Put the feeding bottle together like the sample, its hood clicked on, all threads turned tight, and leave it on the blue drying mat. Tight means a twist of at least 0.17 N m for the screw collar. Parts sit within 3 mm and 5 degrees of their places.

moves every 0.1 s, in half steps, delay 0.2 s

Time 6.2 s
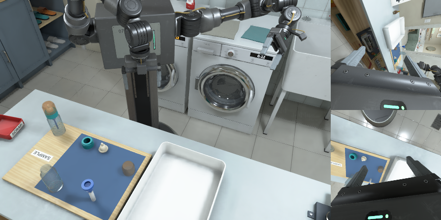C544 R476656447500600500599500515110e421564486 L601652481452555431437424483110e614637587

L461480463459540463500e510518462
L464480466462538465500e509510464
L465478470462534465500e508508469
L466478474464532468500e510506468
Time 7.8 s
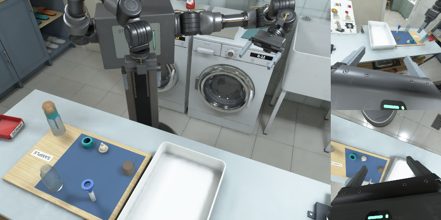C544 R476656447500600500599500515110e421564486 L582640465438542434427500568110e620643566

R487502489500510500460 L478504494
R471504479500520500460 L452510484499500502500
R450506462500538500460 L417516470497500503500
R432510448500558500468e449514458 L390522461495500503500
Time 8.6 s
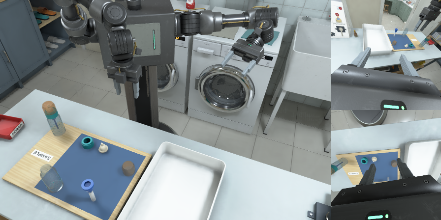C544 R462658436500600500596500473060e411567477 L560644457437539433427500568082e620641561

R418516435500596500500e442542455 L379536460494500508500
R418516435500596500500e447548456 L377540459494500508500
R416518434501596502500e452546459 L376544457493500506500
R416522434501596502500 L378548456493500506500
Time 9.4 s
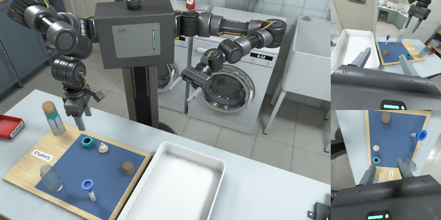C544 R426666407500600500483500402060e388586458 L506663438434526430427500568082e613637515

R420530435501598502500 L399582465493500506500
R421536436501596502500 L414590467493500504500
R425542437499596502500 L440586477495500503500e441610466
R429548443498594501500 L463574487495500503500e460586488
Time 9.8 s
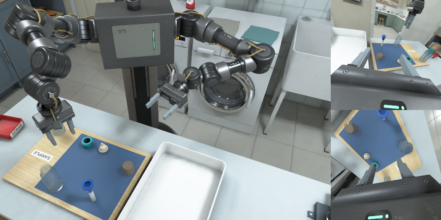C544 R408672394500600501423501436060e384595452 L485678431433520428427499568082e598654492

R439554452498586501500 L482550496
R450562462498578501500 L494532500
R473556476501558502500e502546485 L500514500
R487546491501540502500 L500506500
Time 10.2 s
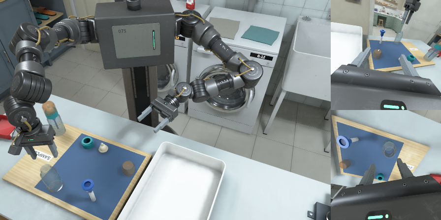C544 R394683383500600500400500496060e385608446 L478691428433517428427500568082e589672487

R498530499498520501500
R501518502
R500506500
R504502499
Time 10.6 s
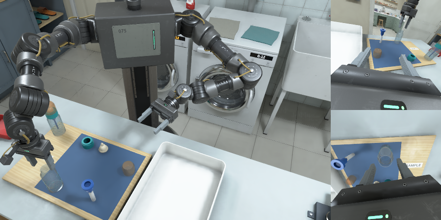C544 R392692381500600500402500522060e385616443 L478692428433517428427500568082e589673488

R502500499
R502498499
hold
hold
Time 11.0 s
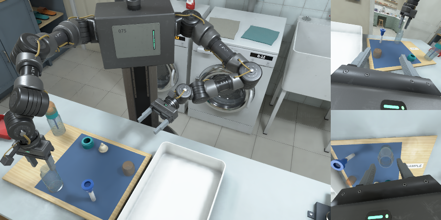C544 R392692380500600500402500521060e384616443 L478692428433517428427500568082e589673488

R499500502
hold
R502500499
R502500499
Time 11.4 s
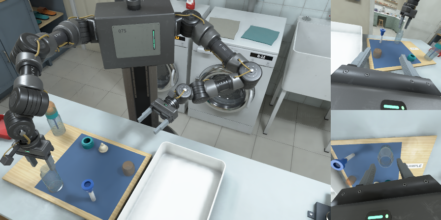C544 R392692381500600500402500521060e384616443 L478692428433517428427500568082e589673488

R502512499
R501522502502500499500
R501528502
R500524500
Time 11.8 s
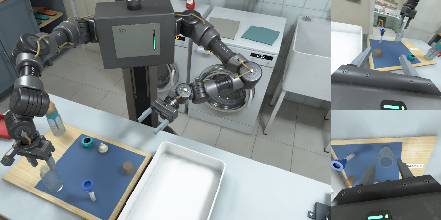C544 R392693381500600499402500521060e383616443 L478692428433517428427500568082e589673488

R500514500
R500506500500500500478
hold
hold
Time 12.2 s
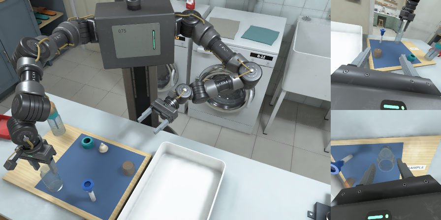C544 R392698381500600500402500521060e383619442 L478692428433517428427500568082e589673488

hold
hold
hold
R503480503
R508456508
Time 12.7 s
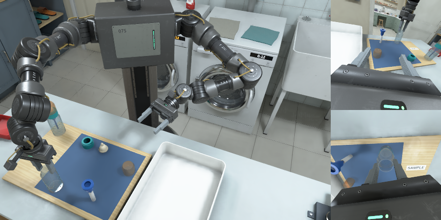C544 R392698381500600501402500521040e383619442 L478692428433517428427500568082e589673488

R525434522
R544428540e488436524
R563448558e477436529
R575478569e476450525
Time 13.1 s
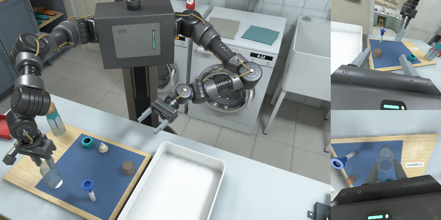C544 R394691382500600501402500521040e383614444 L478692428433517428427500568082e589673488

R575516569e479476514
R569542562
R547560543
R525562522500500500500
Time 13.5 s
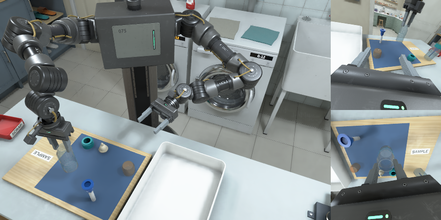C544 R409685395500600500402500521040e378604449 L478692428433517428427500568082e589673488

R508548508
R501528504
R499512502
hold
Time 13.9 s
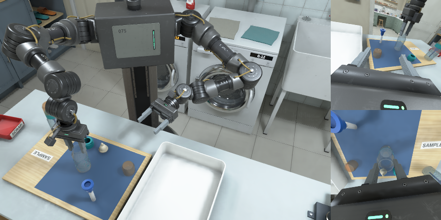C544 R415697401500600500402500521040e377609447 L478692428433517428427500568082e589673488

R502502499
hold
hold
R500502500500500500516
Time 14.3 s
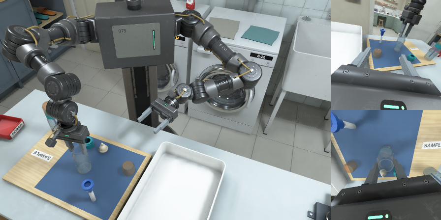C544 R415698402500600500402500522040e376610446 L478692428433517428427500568082e589673488

hold
hold
R500502500
R500496500
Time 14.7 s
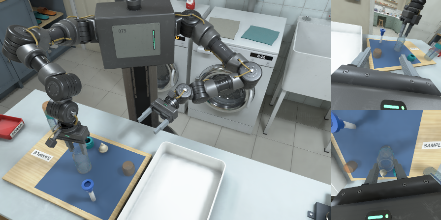C544 R415698401499600500402499521040e377610446 L478692428433517428427500568082e589673488

R500478500498496499500
R502456493495490497500
R514436469491478496500
R529430438484468496500
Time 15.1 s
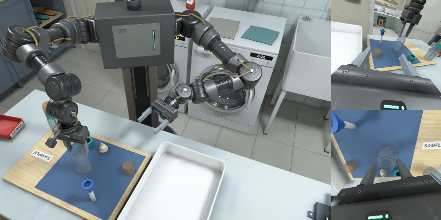C544 R415697401500600500402500520056e376609447 L478692428433517428427500568082e589673488

R546442409482462495500
R555464390481460497500
R556500385479460497500
R549530396477462498500e571562472
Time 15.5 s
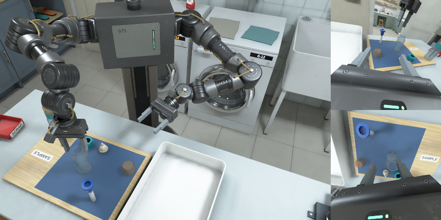C544 R420684390504599491400504500056e383604448 L478692428433517428427500568082e589673488

R534556427477464500500e527566476
R519564456479466499500
R507548481484476500500
R503530495490486501500
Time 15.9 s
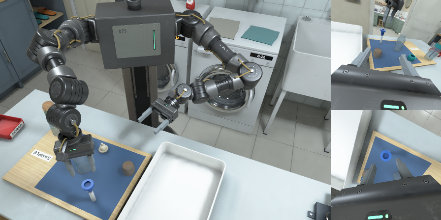C544 R431688370509597478404503472056e398613443 L478692428433517428427500568082e589673488

R504512499
R502504499498498501500
hold
hold
